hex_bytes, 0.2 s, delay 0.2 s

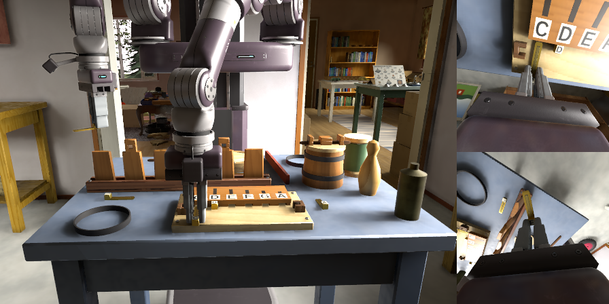R -309 140 754, 0 100 -1, -66 0 75, 11. L -60 267 523, -1 100 -1, 100 1 3, 11. Base. Camera 299, 0 28 96, 100 1 0

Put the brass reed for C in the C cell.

8047FC801800800800FFF8C18087FB800800800FFF800800800
